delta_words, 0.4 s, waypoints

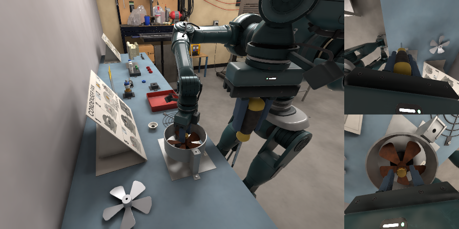R 49 409 460, -1 100 1, 46 0 89, 43. L 152 196 256, 0 100 0, -100 0 -4, 29. Base. Camera 508, 0 56 83, 100 0 0

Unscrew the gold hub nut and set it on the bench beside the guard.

R right 0 tipaway 0 close 42 L up 1 ccw 1 close 29 B500500500
